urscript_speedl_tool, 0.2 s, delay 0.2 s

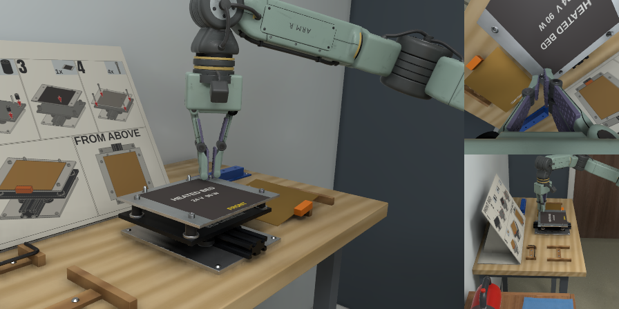R -28 176 711, 0 100 0, -99 0 -16, 7. Base. Camera 259, 1 21 98, 100 -5 0

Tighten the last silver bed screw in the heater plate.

speedl(in_tool([-0.001, -0.010, 0.000, 0.00, 0.00, 2.25]), a=5)
rq_move(254)
set_base([0.000, 0.000, 0.00])
